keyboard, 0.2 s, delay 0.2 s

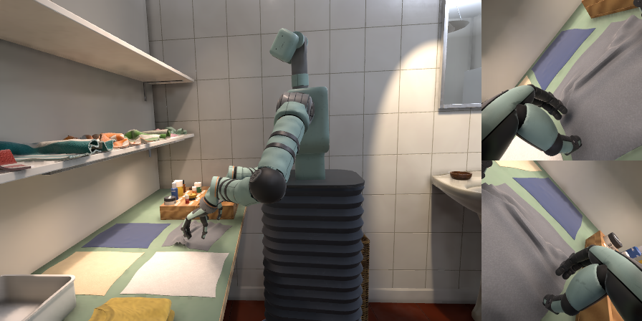R -130 399 1197, -1 100 0, -98 -1 21, 35, tips 13 18 104, 18 63 105, 4 68 105. L -171 400 1005, -1 100 0, 98 1 -20, 37, tips 13 -16 104, 18 -65 105, 4 -65 105. Base. Camera 438, -1 14 99, 100 4 0

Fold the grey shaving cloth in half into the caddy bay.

R> d14 f3 s6 e2 z2 L> d7 f3 s4 e2
